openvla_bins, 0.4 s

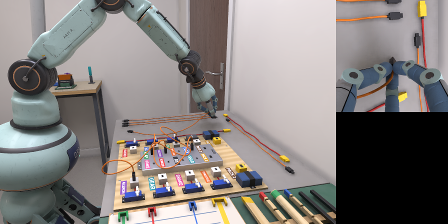R 189 1 960, 43 73 53, 84 -11 -52, 2, tips 0 -8 147, 9 5 147, -7 4 147. Base. Camera 367, -4 -95 -31

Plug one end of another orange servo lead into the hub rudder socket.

108 92 78 123 132 144 0 128 128 128 128 128 128 128 128 128 128 128 128
